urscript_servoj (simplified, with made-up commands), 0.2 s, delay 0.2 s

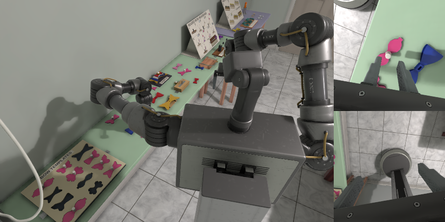R joints 149 -8 -132 98 -29 51 -157, 458 10 1309, 0 0 -100, 0 -100 0, 110. L joints 84 60 -103 104 -73 -8 125, 449 431 976, -1 0 -100, 14 99 0, 32. Torso joints 881. Base. Camera -476 122 1953, 73 14 -66, 19 -98 0
right: servoj([2.5948, -0.1424, -2.3083, 1.7168, -0.4997, 0.8830, -2.7435])
right: rq_move(0)
left: servoj([1.4575, 1.0528, -1.8027, 1.8202, -1.2708, -0.1329, 2.1864])
left: rq_move(181)
set_torso([0.881])
set_base([0.000, 0.000, 0.0000])

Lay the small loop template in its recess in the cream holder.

right: servoj([2.5932, -0.1406, -2.3100, 1.7168, -0.4990, 0.8824, -2.7453])
left: servoj([1.4194, 1.0397, -1.8029, 1.7947, -1.2318, -0.1517, 2.1577])
set_base([0.000, 0.000, 0.0003])
